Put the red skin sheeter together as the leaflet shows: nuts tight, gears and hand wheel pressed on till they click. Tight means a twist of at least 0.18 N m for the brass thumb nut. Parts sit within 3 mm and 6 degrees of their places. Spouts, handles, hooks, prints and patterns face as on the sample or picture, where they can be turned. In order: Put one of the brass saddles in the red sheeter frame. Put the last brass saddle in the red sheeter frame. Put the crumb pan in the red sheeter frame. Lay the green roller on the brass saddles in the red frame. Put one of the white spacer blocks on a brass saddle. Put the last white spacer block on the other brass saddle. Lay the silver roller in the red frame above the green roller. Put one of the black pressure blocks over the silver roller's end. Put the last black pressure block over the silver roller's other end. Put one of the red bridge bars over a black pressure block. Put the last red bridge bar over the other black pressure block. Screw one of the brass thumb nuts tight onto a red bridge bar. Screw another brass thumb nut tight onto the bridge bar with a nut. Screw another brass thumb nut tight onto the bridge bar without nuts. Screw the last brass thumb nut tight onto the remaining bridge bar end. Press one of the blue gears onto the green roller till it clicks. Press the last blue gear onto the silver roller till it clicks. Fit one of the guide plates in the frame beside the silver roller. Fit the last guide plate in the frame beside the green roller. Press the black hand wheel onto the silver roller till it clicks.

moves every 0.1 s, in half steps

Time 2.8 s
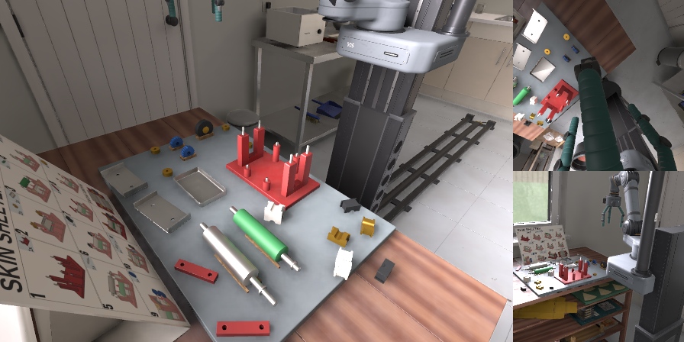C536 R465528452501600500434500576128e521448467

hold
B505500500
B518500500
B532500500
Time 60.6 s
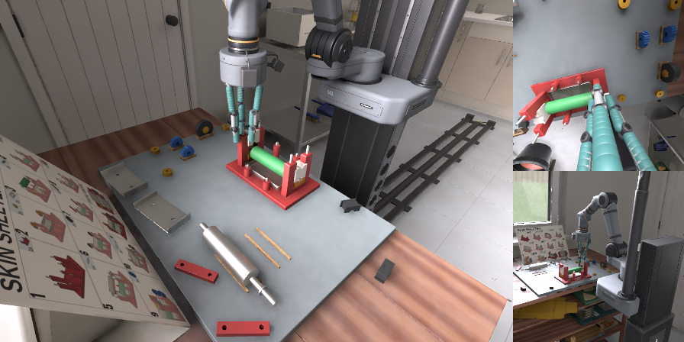C536 R493587406500600500405500530027e528479438

R500530500
R500516500
hold
hold
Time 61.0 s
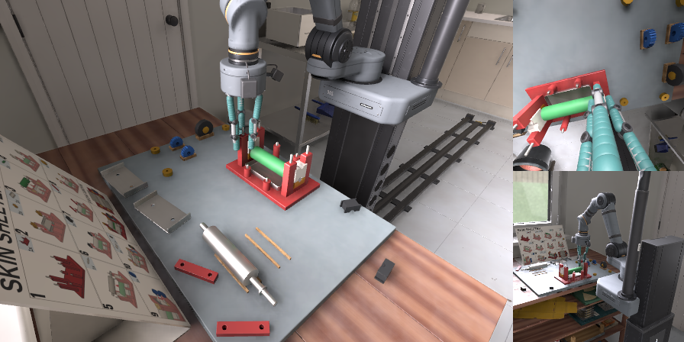C536 R493591406500600500405500530027e526480437

R500502500500500500510
hold
hold
hold
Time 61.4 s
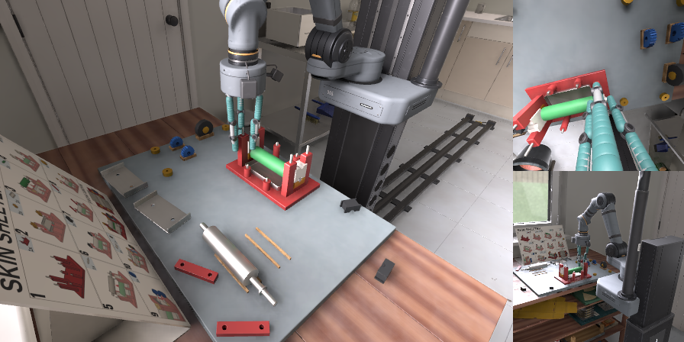C536 R493592406500600500405500530038e526480437

hold
hold
R500492500
R500482500
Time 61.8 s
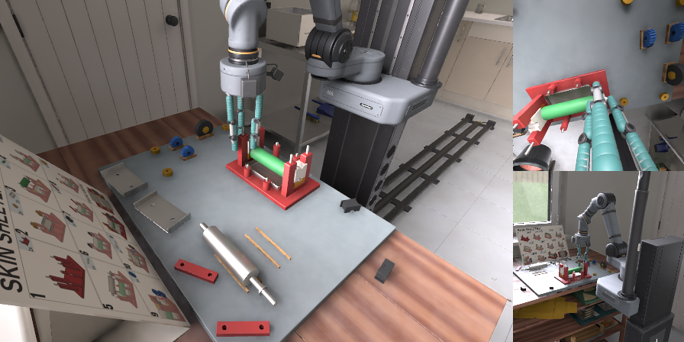C536 R493590406500600500405500530037e526480437

R500460500
R500440500
R499434494
R500440482500500500536
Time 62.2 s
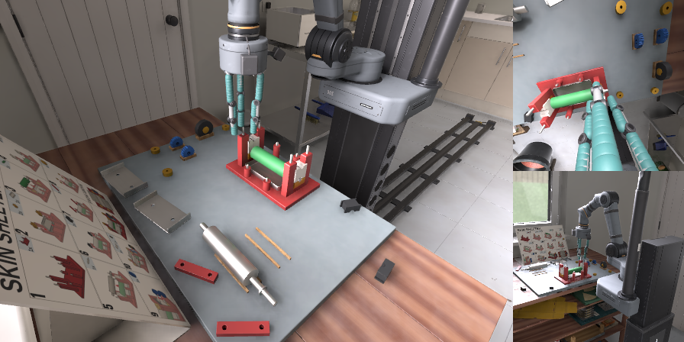C536 R492578405500600499405500530038e531477441

R499460456
R498482432498500502500
R498498412
R499506401496502504500
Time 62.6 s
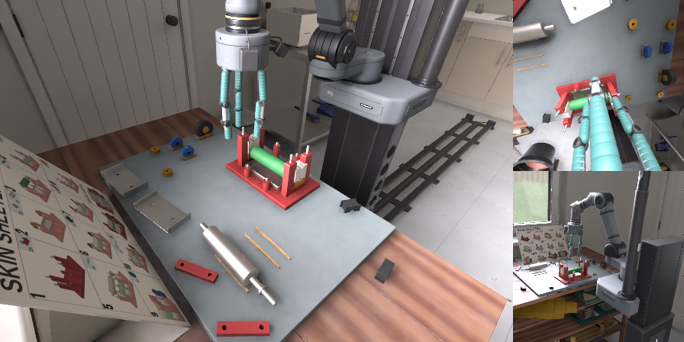C536 R492574389499600499405499530063e530479434

R498516398496502504500
R497526400494502505500
R497536400494500505500
R497542402494500505500
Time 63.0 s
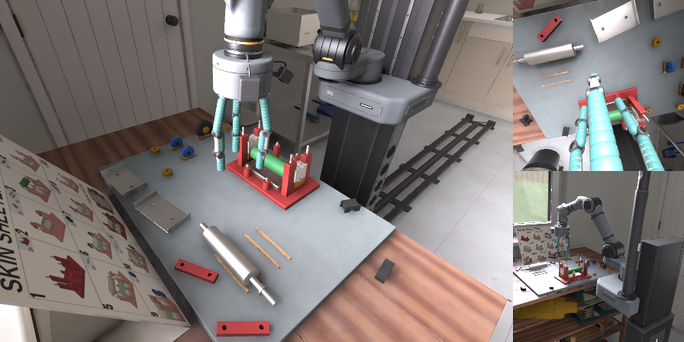C536 R492581368496600497405497531074e528487418

R497546404495502507500
R495548404495502507500
R495546404494500505500
R495544406494500505500
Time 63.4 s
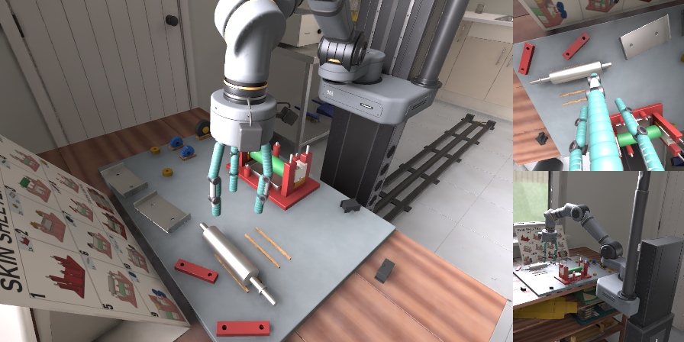C536 R491591347493600495406495532073e527501402

R496536414494502505500
R498528426494502505500
R497516452
R497508474
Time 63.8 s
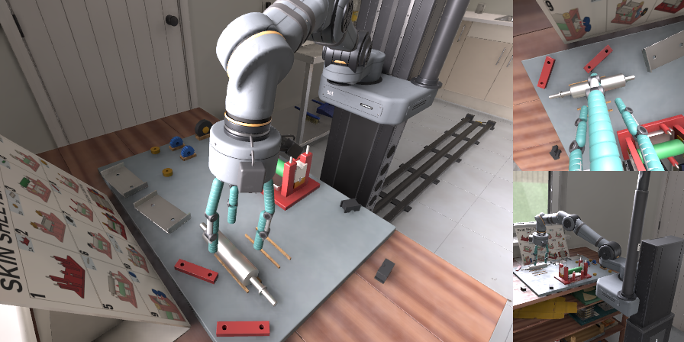C536 R491596334491599493406494533074e527516391

R495502491
hold
hold
R500500500498500500500
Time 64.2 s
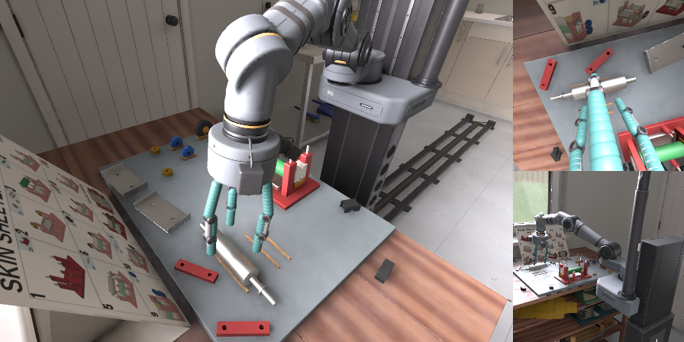C536 R491596333490599492406494533074e527517390

hold
hold
R498508502500498502500
R498516502
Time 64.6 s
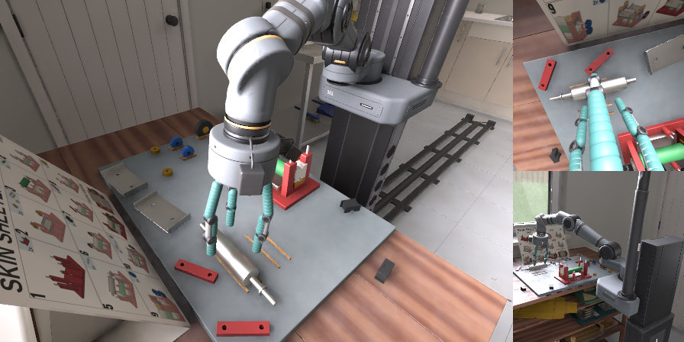C536 R491597333490599492406493533074e527516390

R500530502
R500542500
R500538500
R500524500500500500466
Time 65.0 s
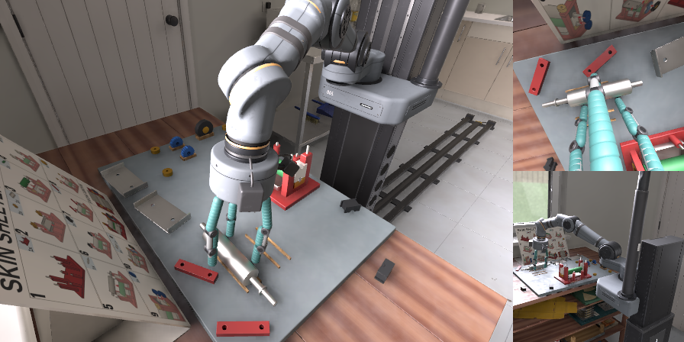C536 R491605334490599492406493533074e527518390

R500510500
hold
hold
R500502500
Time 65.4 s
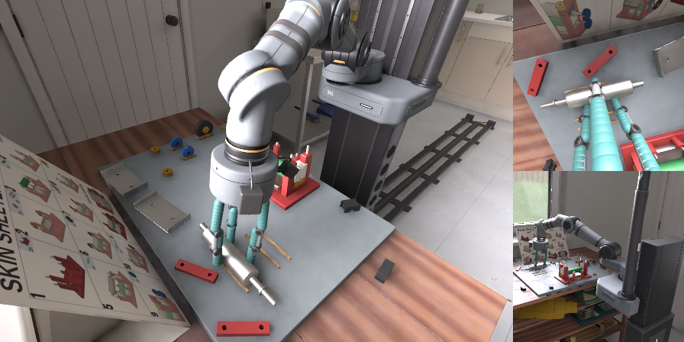C536 R490606334490599492406493533051e527518390

hold
hold
hold
hold
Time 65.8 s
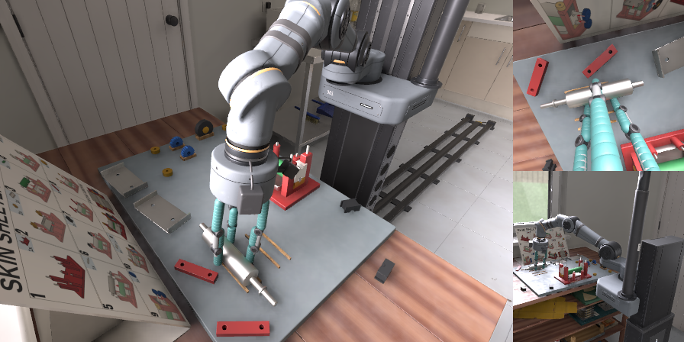C536 R490606334489599492406493533050e527518390

R500492500
R500482502500502500500
R501456506498510500500
R504432516498520498500
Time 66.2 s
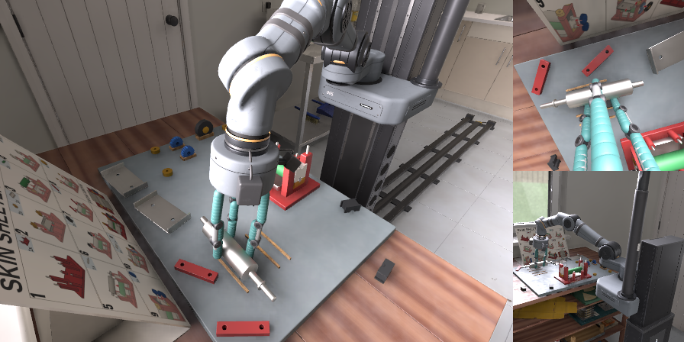C536 R491600334489599492408493538050e527516391

R507416529499540494500
R511414541499558490500
R515414547499568490500
R516418553499572490500
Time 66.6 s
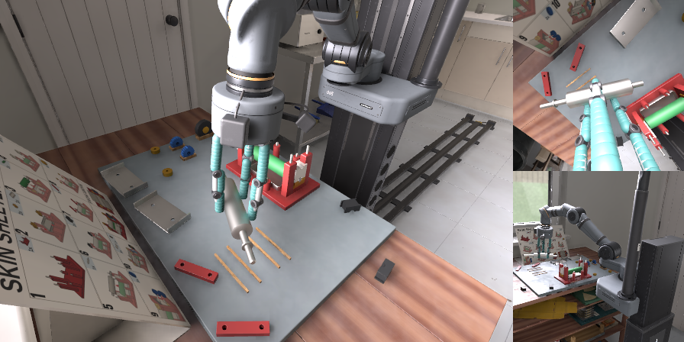C536 R493582343493600494432499573050e529504397

R516432553499574492500
R516452553501574492500
R516474553501574492500
R516490553501576492500
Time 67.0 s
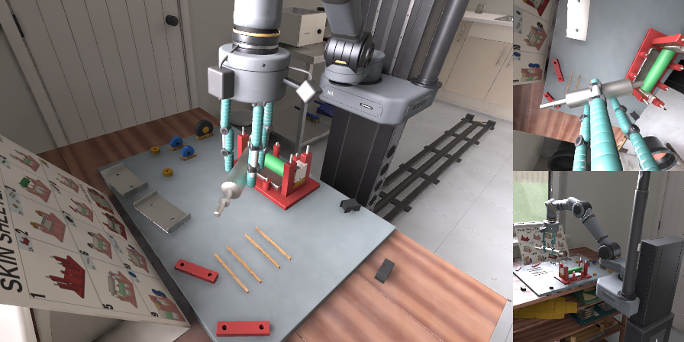C536 R496573354496600497482502598050e532494404

R516496553503576492500
R516498553505574493500
R516500553506574495500
R516498551506574495500
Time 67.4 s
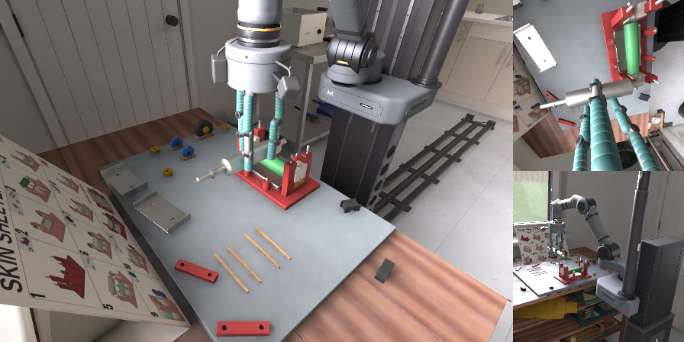C536 R500573366500600501538499593050e535488410

R516496551506574495500
R516498553506574495500
R516498553508572497500
R516498551508572497500
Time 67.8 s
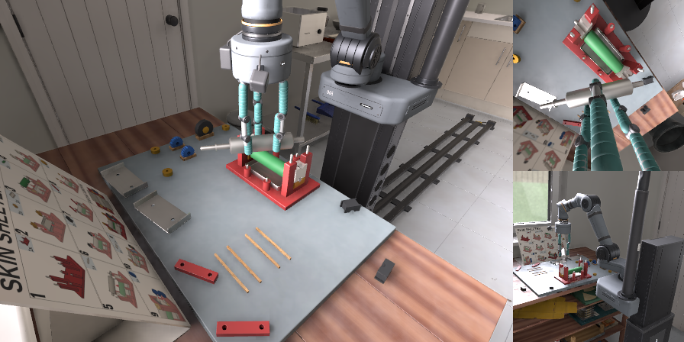C536 R503573377504600504581495559050e538484416

R516498551510574499500
R516498551510574499500
R516498551510574499500
R516502551510572499500
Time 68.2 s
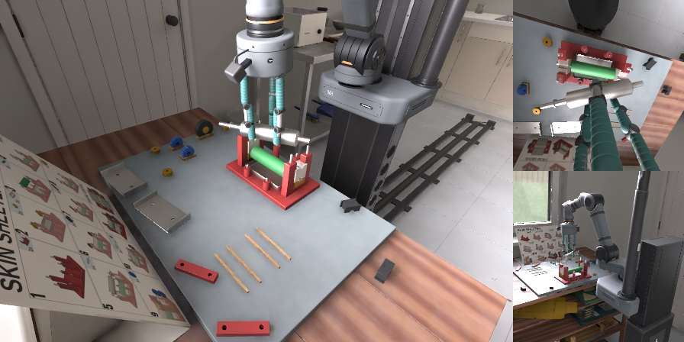C536 R506573386507600506599492512050e542481420

R513516545510562501500
R510528535510552501500
R509528523508534499500
R503520512504516500500
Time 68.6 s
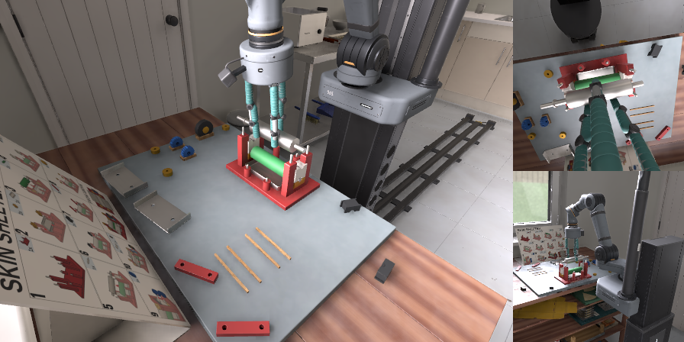C536 R509579395510599509596493472050e543481422

R501508506502506500500
R500500502
hold
hold
R502498498
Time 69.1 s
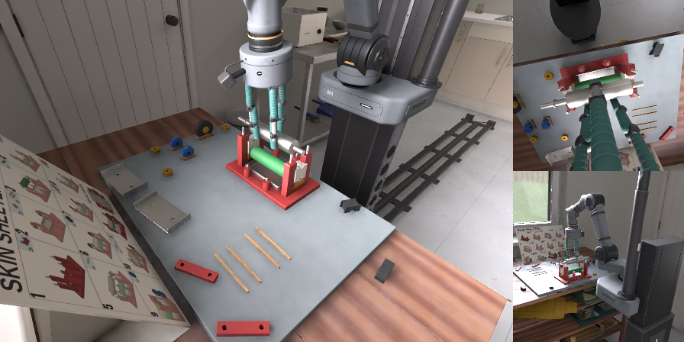C536 R509579395511599510595493471050e542481422

R502500498
R502502498
R502502500
R502500500
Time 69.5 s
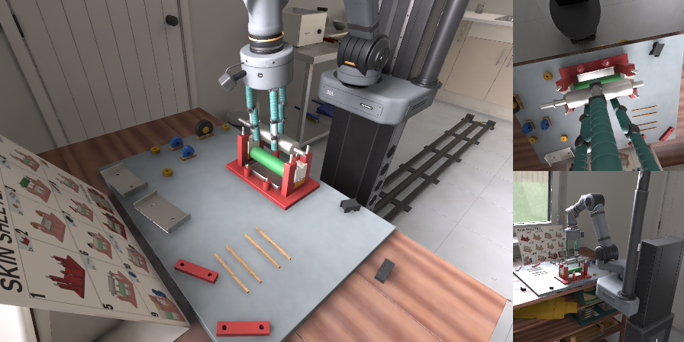C536 R509580394510599510595493471050e543481421

R502500500
R500506500
R500514500
R500528500
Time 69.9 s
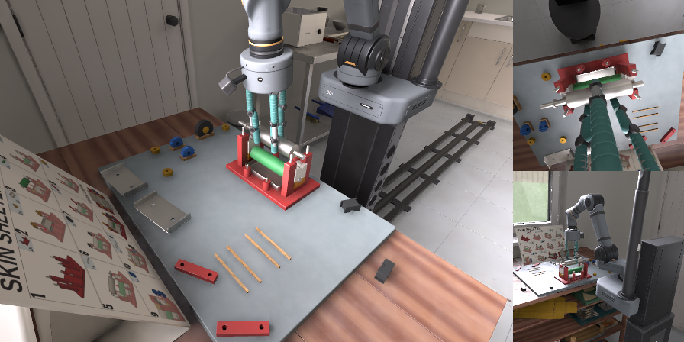C536 R509583394511599510595493471050e542482421

R500538502
R500530502
R500518500
R500506500
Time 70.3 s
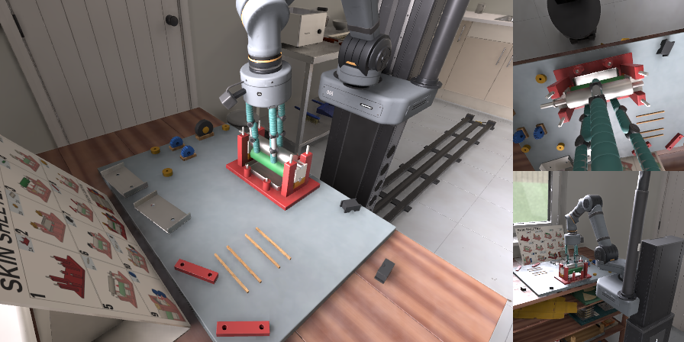C536 R509589395511599510595492471050e540484419

hold
hold
R500502500500500500511
hold
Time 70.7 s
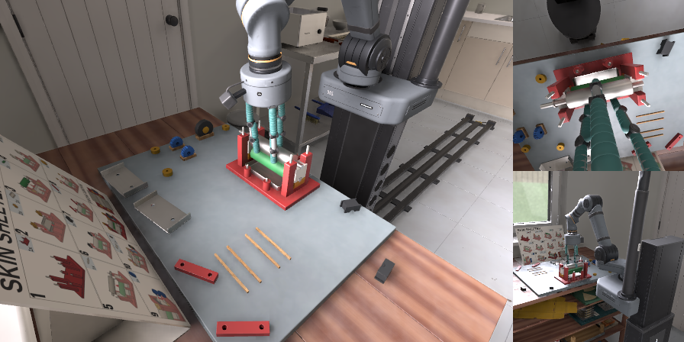C536 R509589395511599510595493471053e540484419

hold
hold
hold
hold
R500492500
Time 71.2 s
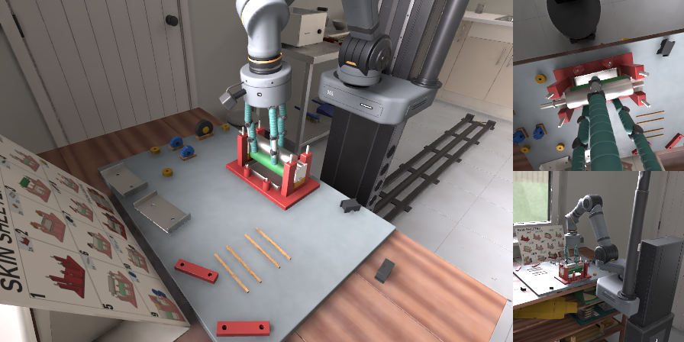C536 R509589395511599510595492471061e540484419

R500480498
R500458498500498500500
R504440500498494500484
R511438495496482498500
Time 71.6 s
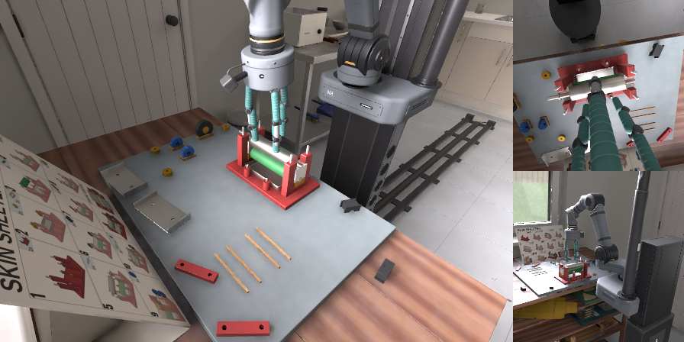C536 R509579394510599509596493474059e543481421

R521448488496464498500
R532470476494438497500
R543488469491418495500
R548498464489408495500
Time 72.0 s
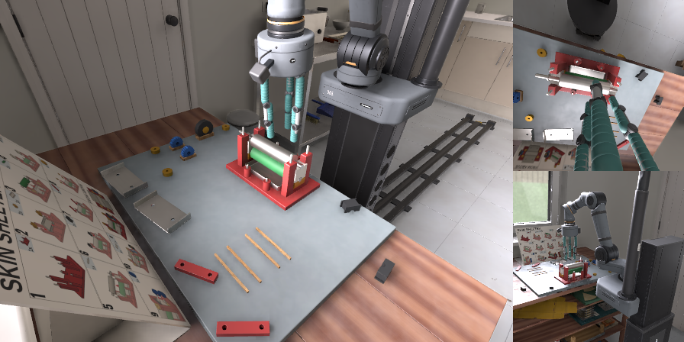C536 R517573389508599508596490525045e549478423

R550500464490404497500
R552500464490402497500
R552500464490400497500
R550502464492400499500
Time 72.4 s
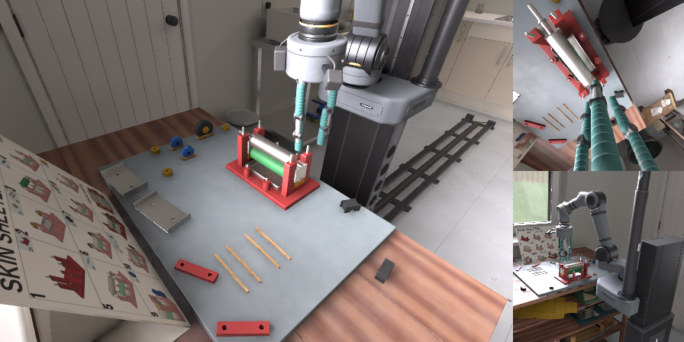C536 R528573381505600505553493584045e554477423

R552508466492402499500
R552528464492402499500e522504483
R550548464494402499500
R550566462494402501500
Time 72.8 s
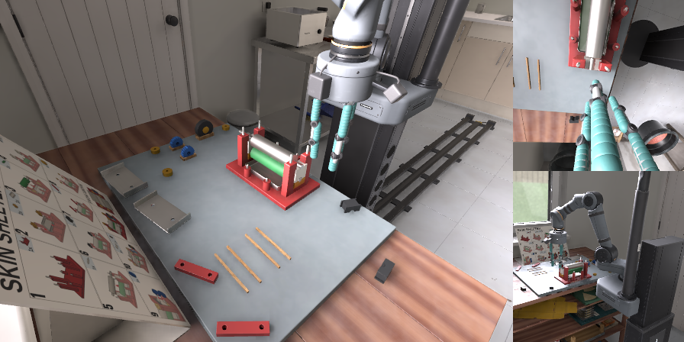C536 R540581373502600503482497598045e559478419

R546576465494406501500
R541578471494422501500
R532570478496440500500
R519550488496464500500
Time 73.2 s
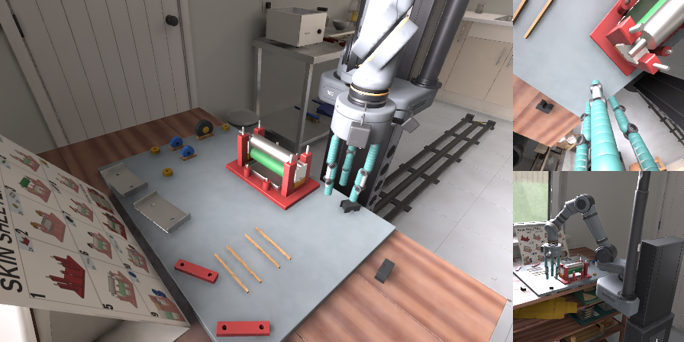C536 R548597367501600502433499575045e560482409

R507526495498484500500
R502510498
R500502498
hold
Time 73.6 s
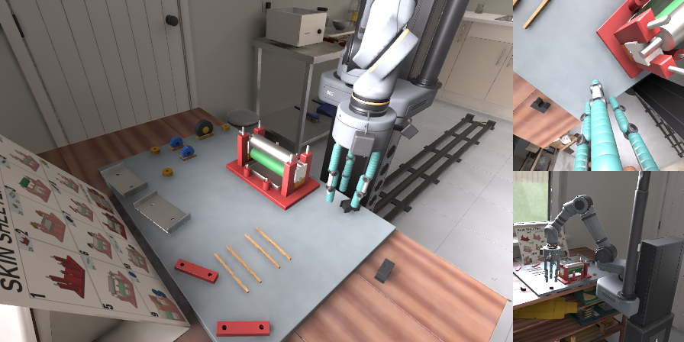C536 R548599367500600501430500572045e561483406

hold
R500504502
R500510500
R500522500
